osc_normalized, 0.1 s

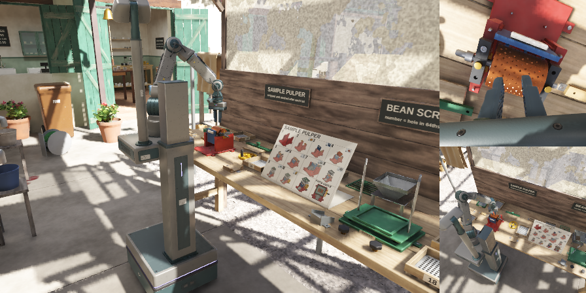R 20 -388 199, 0 0 -100, 90 44 0, 22. Base. Camera -1581 695 652, 78 -54 -31, -57 -82 0

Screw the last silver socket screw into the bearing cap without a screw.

[0.088, -0.017, 0.003, -0.002, -0.002, 0.258, 0.61, 0.000, 0.000, 0.000]
